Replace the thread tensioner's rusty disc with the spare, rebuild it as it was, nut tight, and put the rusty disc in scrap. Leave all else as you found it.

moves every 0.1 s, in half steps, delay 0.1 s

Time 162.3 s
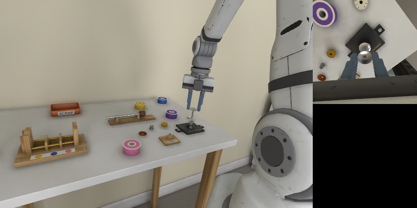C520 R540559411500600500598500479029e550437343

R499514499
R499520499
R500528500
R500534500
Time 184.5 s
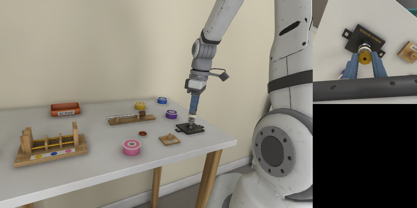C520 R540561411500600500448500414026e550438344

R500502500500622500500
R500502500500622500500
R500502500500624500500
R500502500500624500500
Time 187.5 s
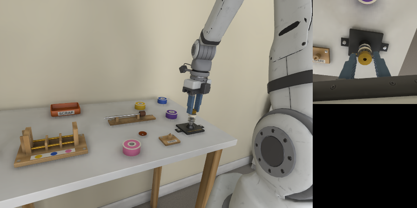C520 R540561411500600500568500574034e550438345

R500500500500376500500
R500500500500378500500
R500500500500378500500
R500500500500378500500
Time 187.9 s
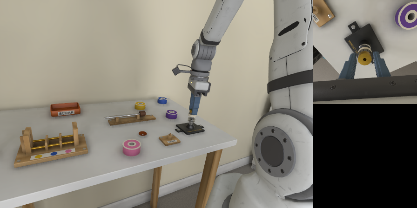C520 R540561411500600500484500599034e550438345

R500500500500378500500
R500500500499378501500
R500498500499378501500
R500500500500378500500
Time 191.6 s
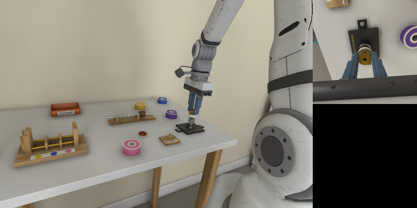C520 R540561411500600500465500594025e550438345

R499500501500622500500
R499500501500624500500
R499500501500624500500
R499500501500622500500
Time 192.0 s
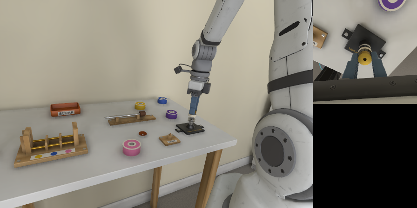C520 R540561411500600500552500586025e550438345

R499500501500596500500
R499500501500548500500
hold
hold
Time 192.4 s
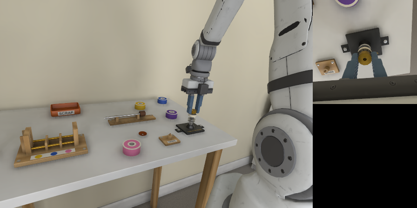C520 R540561411500600500593500536025e550438345

R499500501500500500510
R499500501500500500509
hold
hold
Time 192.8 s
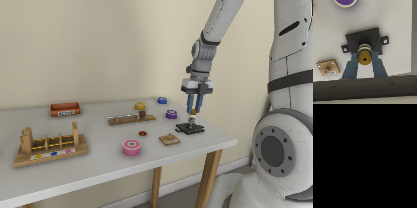C520 R540561411500600500594500535030e550438345

R501498499500490500500
R500498500500450500500
R500500500500404500500
R500500500500382500500
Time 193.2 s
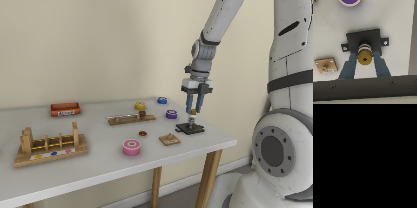C520 R540561411500600500587500549034e550438345

R500500500500378500500
R500498500500378500500
R500500500500378500500
R500500500500378500500
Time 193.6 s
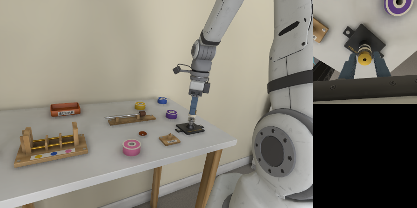C520 R540561411500600500518500598034e550438345

R500500500500378500500
R500498500500378500500
R500498500500378500500
R500498500500378500500
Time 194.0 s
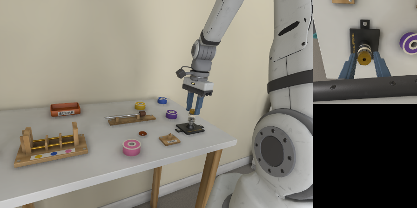C520 R540561411500600500434500575034e550438345

R500500500500378500500
R500500500500376500500
R501500499499376499500
R501498499500378500500
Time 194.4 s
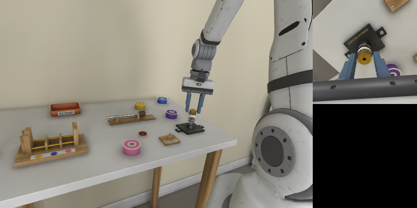C520 R540561411500600500400500495034e550438345

R500498500500378500500
R500500500500378500500
R500500500500378500500
R500500500500378500500
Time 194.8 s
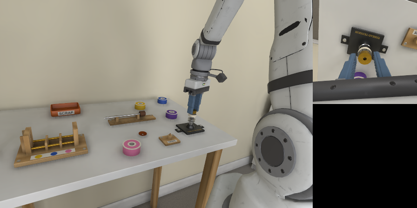C520 R540561411500600500442500419034e550438345

R500498500500378500500
R500500500500378500500
R500500500500386500466
R500500500500428500500
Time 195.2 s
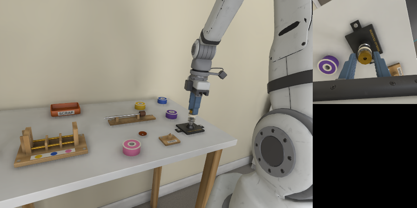C520 R540561411500600500516500401034e550438345

R500498500500472500500
hold
R500498500500508500500
R500498500500550500500
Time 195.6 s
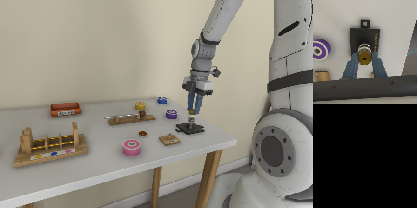C520 R540561411500600500557500418026e550438345

R500498500500596500500
R500500500500618500500
R500500500500622500500
R500500500500622500500
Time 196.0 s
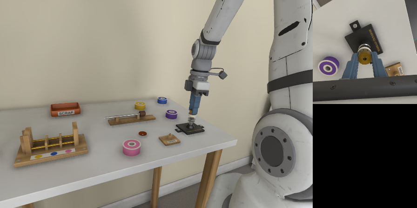C520 R540561411500600500503500400026e550438345

R500500500500622500500
R500500500500622500500
R500500500500622500500
R500500500500622500500
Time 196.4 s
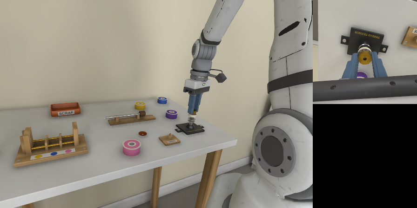C520 R540561411500600500431500427026e550438345

R500500500499624499500
R500500500499624499500
R500500500500622500500
R500500500501622499500
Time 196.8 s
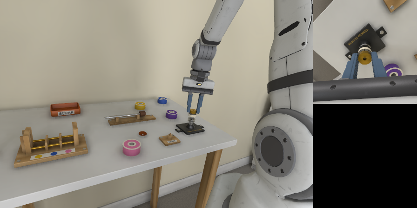C520 R540561411500600500400500509026e550438345

R500500500500622500500
R500500500500622500500
R500500500500622500500
R499500501500622500500
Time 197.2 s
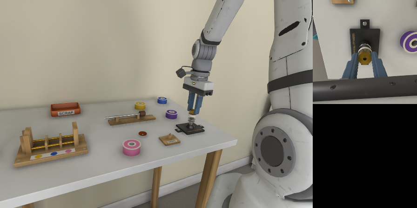C520 R540561411500600500455500589026e550438345

R499500501500622500500
R499500501500624500500
R499500501500624500500
R499500501500622500500
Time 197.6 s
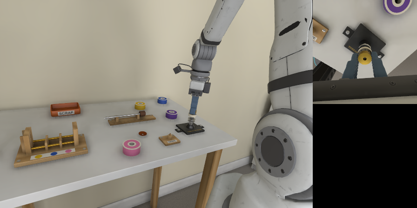C520 R540561411500600500542500591026e550438345

R499500501500614500500
R499500501500572500500
R499500501500528500500
hold
